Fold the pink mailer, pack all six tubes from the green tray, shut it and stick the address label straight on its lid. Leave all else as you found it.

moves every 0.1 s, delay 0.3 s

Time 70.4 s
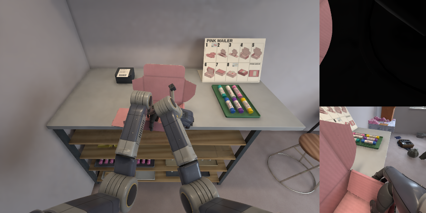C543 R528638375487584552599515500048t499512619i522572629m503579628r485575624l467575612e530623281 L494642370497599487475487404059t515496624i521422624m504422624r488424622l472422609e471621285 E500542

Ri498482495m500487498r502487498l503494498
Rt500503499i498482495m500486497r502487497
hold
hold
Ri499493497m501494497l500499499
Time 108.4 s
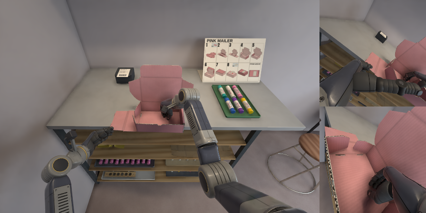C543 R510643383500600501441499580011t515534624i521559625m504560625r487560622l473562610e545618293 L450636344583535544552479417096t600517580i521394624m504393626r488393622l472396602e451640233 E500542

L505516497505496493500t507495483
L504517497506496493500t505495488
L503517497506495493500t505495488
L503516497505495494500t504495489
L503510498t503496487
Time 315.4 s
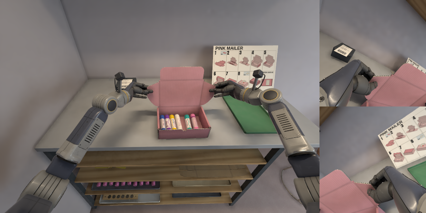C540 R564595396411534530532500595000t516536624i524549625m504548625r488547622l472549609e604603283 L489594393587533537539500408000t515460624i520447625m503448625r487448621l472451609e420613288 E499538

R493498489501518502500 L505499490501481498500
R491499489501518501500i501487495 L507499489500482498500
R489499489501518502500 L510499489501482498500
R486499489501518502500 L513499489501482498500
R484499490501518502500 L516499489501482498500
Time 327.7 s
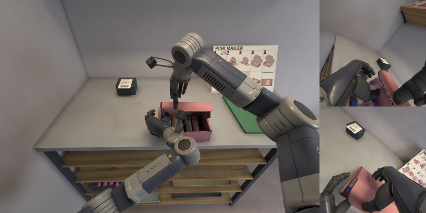C539 R516589366500598482499518598078t514500624i521593626m504593626r487594621l472595607e578564311 L501606366513526596599500487041t515482625i521425625m504425625r488424622l473422609e460626281 E499538

L487501480499509500500
L479501489498512501500
Rt501500500 L471501498496515502500
L467500501495517502500
L469499501496515501500e481509469
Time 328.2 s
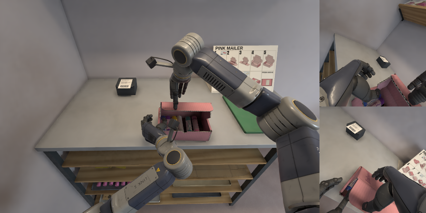C539 R516589366500598482499518598078t515500624i521593626m504593626r487594621l472595607e578564311 L497607357523527594597500476041t515482625i521425625m504425625r488424622l473422609e453633272 E499538

L481499500498509501500
hold
hold
Rt500501501
L500499499
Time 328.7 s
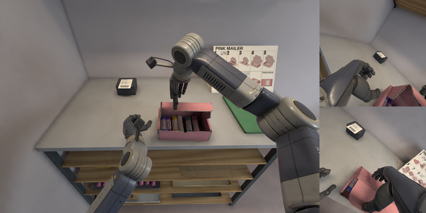C539 R516589366500598482499518598079t515500624i521593626m504593626r487594621l472595607e578564311 L484608357546534582587500452041t515482625i521425625m504425625r488424622l473422609e443639256 E499538

Rt499502500
Lt509518500i500494500m500495500r500495500l500496500
Lt508516501
Lt508520500
Lt508519497m500498500l500498500
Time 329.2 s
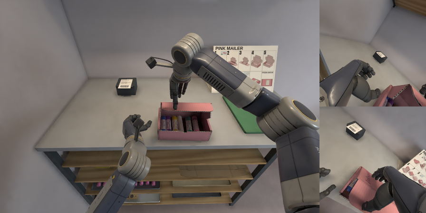C539 R516589366500598482499518598079t515500625i521593626m504593626r487594621l472595607e578564311 L484608357546534582587500451042t515482625i521425625m504425625r488424622l473422609e442639256 E499538

Rt499502500 Lt508519496
Lt508518494
Lt508515493
Lt509514492
Lt507512492
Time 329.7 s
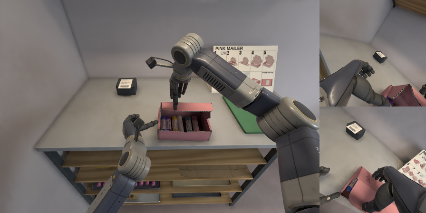C539 R516590366500598482499518598079t515500624i521593626m504593626r487594621l472595607e578564311 L484608357546534582587500452079t529514622i521420625m504420626r488420622l473417609e442639256 E499538

Lt506508494
Rt500502501 Lt509505495
hold
Lt509501497
Lt509503494
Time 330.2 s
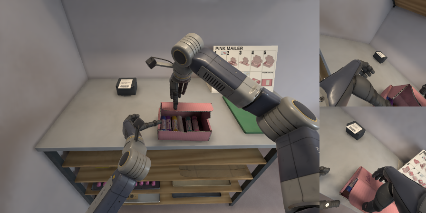C539 R516590366500598482499518598078t515500624i521593626m504593626r487594621l472595607e578564311 L484608357546534582587500452096t541532612i521420625m504420626r488420622l473417609e442639256 E499538

Rt499502500 Lt510504494
Lt511502494
L501500499t510500496
Lt509503493
Rt500502500 Lt510503492
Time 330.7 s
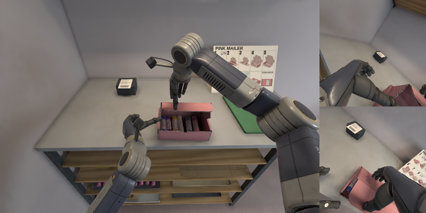C539 R516589366500598482499518598078t515500625i521593626m504593626r487594621l472595607e578564311 L484608357546534582587500452095t557529608i521420625m504420626r488420622l473417609e442639256 E499538

Rt500502500 Lt510504491
Rt500502499 L500500500500501499500t509500493
L502502504500507497500t510500493
L505504508500514495500t508500494
L506505509500516494500t505501495
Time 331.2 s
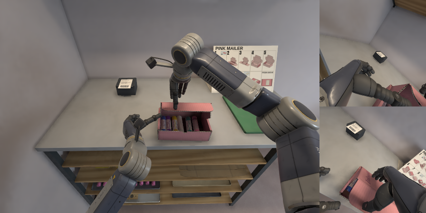C539 R516589366500598482499518598078t515500625i521593626m504593626r487594621l472595607e578564311 L484608357546534582587500451093t573528600i521420625m504420626r488420622l473417609e443639256 E499538

L505506509500516494500t507504490
L506506509499517494500t507503490
L506505510499517494500t507500493
Rt500500501 L506505510500516494500t505499495
L506505510500516494500t505499496
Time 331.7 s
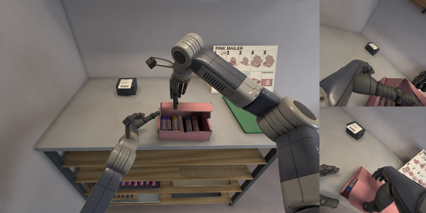C539 R516589366500598482499518598077t515501624i521593626m504593626r487594621l472595607e578564311 L488611361569529567571491430091t585526591i521419625m504420626r488420622l473417609e441639252 E499538

L507505511499517494500t506499493
L507506514499516494500t505499493e476489521
Rt500499500 L505507523500511495500t506501491e477485527
L504508532500506497500t504500494
L504507535500503499500
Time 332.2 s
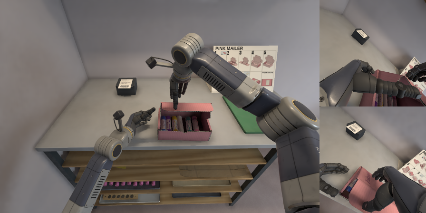C539 R516589366500598482499518598077t515501625i521593626m504593626r487594621l472595607e578564311 L493614367589520541544483412086t596520584i521419625m504420626r488420622l473417609e434637256 E499538

L504507535t505499492
L505507533t505498493
L508506530t505497494
L516504517t504497494
Rt500499500 L523501504t505497493
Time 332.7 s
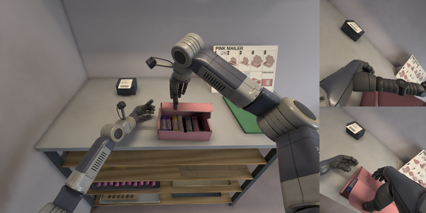C540 R516590366500598482499518598078t515501625i521593626m504593626r487594621l472595607e578564311 L495618384593516533536482408085t603520574i521419625m504420626r488420622l473417609e426628272 E499538

L526501497t505497493
L523501494t503498495
L514500491t504499490
L505499490t504500489e500503496
L501499493t503498491e497501499
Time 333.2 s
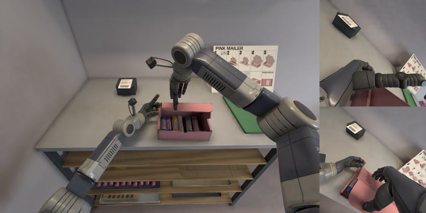C540 R516590366500598482499518598078t515500625i521593626m504593626r487594621l472595607e578564311 L505620390593517533536482408076t611511566i521419625m504420626r488420622l473417609e431624281 E499538

Lt504497490e499500500
Lt503498491
Lt502499494
L500499498t502498489
L499499496t503497489
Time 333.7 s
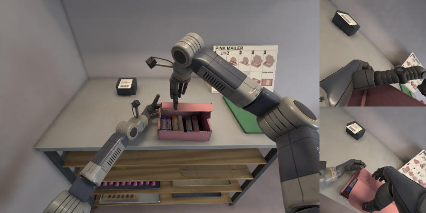C540 R516589366500598482499518598078t515500625i521593626m504593626r487594621l472595607e578564311 L507620388593517533536482408072t617507552i521419625m504420626r488420622l473417609e433626279 E499538

L499499494t502497490l501500500
Rt501501500 L499499493t501499493l501501500
L500499494t501501491l501500500
Rt501502500 L500499496
Lt500500495
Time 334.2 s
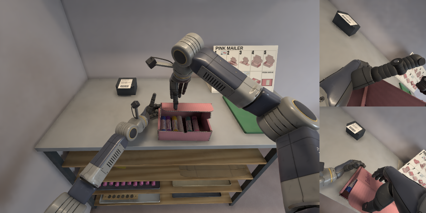C540 R516589366500598482499518598079t514499624i521593626m504593626r487594621l472595607e578564311 L507620386593517533536482408065t621500539i521419625m504420626r488420622l473416609e433627278 E499538

Ll501499500
Rt501502500
R500501499 Ll501499499
R500505498 Ll500498499
R500509498500501500500t501503500
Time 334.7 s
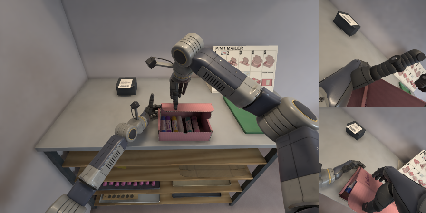C540 R516589366500598482499518598079t515499624i521593626m504593626r487594621l472595607e578564311 L506620385593517533536482408064t622498532i521419625m504420626r488420622l473414609e433628277 E499538

R500511498500502500500 L500500499l501502500
R500511499501502500500 Ll502504501
R500512500
R500512500502501500500t501504501 Ll502505501
R500512500t501505501
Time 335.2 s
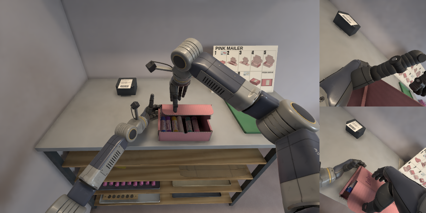C539 R515593366500598482500518598080t515499624i521593626m504593626r487594621l472595607e579566311 L506620385593517533536482408065t622499531i521419625m504420626r488420622l472414608e433628277 E499538

R500512501502500499500
R500512502504500499500t501509501
R500512502506500500500t501510501
R500512502507501500500t501511501e506508497 Ll502503500
R501512502508501500500t502512501e508507496 Ll502502500
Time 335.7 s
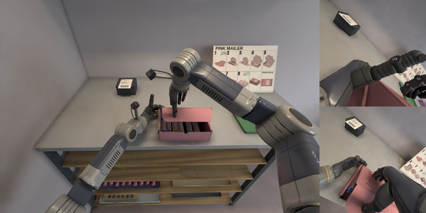C539 R516599366500599484501516599083t515495624i521593626m504593626r487594621l472595607e580570311 L506620385593517533536482408065t622499531i521419625m504420626r488420622l473416609e433628277 E499538

R500512501509500500500e508507496
R500512499509500500500t502511502e509509495 Ll502502500
Re505506497
Ll502503500
R500501501t502510501 Ll502504500
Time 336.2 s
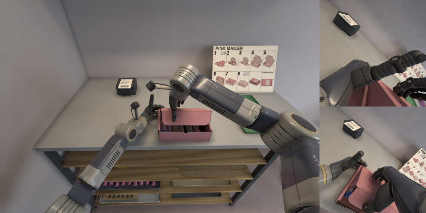C539 R515605367500600497501503600079t515499624i521593626m504593626r487594621l472595607e583574309 L506620385593517533536482408065t622499531i521419625m504420626r488420622l473416609e433627277 E499538

R500501501501500500500 Ll502505501
Ll502506501
Rt502508500 Ll502507501
Ll502505501
L501499498
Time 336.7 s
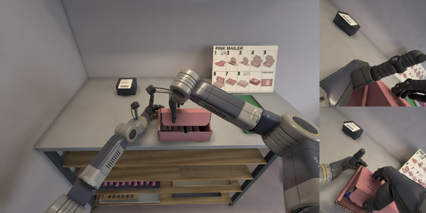C539 R515606367500600500501500600077t515501625i521593626m504593626r487594621l472595607e585575308 L506620385593517533536482408065t622499531i521419625m504420626r488420622l473416609e433628277 E499538

R500501500 Ll502503500
R500503498503500500500t502507501 Ll501500500
R500505496506499500500t502506501 Ll500498499
R501506494508498500500 Ll500497499
R501506494508498500500 Ll500497499
R501508495506499500500t500504500 Ll501500500
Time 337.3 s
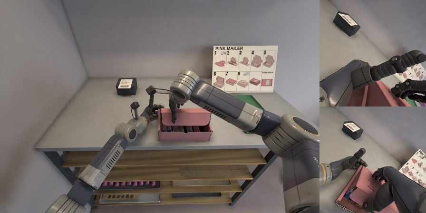C539 R515607367500600501501499600076t515502624i521593626m504593626r487594621l472595607e585576308 L506620385593517533536483408065t622499531i521419625m504420626r488420622l473416609e433628277 E499538

R500509495505500500500t499503500i500498500 Ll501503500
R500509496t498502500m500498500 Ll502504501
R500509497501500500500 Ll502506501
R500508497t498503500i501497500m500496500 Ll503508501
hold
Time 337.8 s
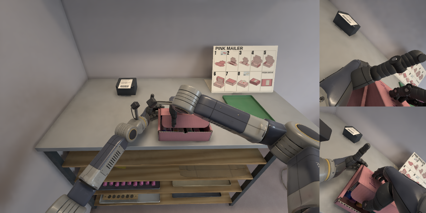C539 R516610365500599514499486599078t517503625i521595625m504595625r487594621l472595607e589580305 L507620385593517533536482408065t622499531i521419625m504420626r488420622l473413608e433628277 E499538

Rt498504500i501497500 Ll503507501
Ri500497500m500495500 Ll502507501
Rm500495501 Ll502506501
R500503499493500500500t499506501i500497501 Ll502503500
R499503498487499500500t499507501m500495501 Ll501500500
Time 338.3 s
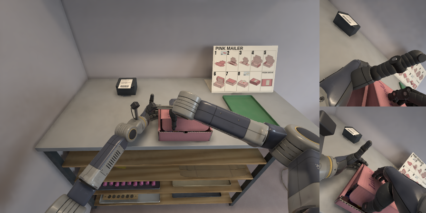C539 R516612364500599516499484599081t515499624i521594625m504595625r487594621l472595607e590581304 L506620386593517533536482408065t622499531i521419625m504420626r488420622l473418609e433628277 E499538

R498503498485499500500 Ll501497499
R498504498484499499500t500507501m500494501 Ll500496498
R498506498484499500500 Ll500496498
R498507498485500500500m501493501e489495506
R498506498489500500500t500501500 Ll501501501
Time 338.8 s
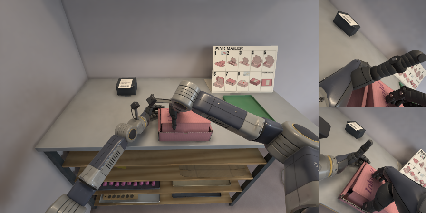C539 R515612363500600500498500600078t514501625i521592626m503595625r487594621l472595607e587580306 L506620385593517533536482408065t622499531i521419625m504420626r488420622l473416609e433628277 E499538

Rt501496500i500501500m501495501 Ll502503501
Rt501495499i500502499
Rm500503500
R500501498m500505499 Ll502502500
R501496499m500506499 L497496503500498500500l502504501
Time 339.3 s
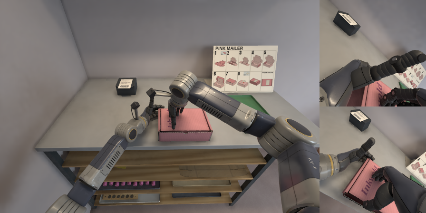C539 R515614363500599484498516599072t515503625i521592626m504588626r487594621l472595607e583578308 L507620385593517533536482408065t622499531i521419625m504420626r488420622l473415609e433628277 E499538

R503490500 L494492507500496500500l502506501
R515483495502500500500i500500501 L484485506l502502500
R529479486504500500500m500500501 L472478504l501498500
R536478481505500500500m500499500e535497481 L466474502
R537479480505500500500m500499500e534496479 L466475500
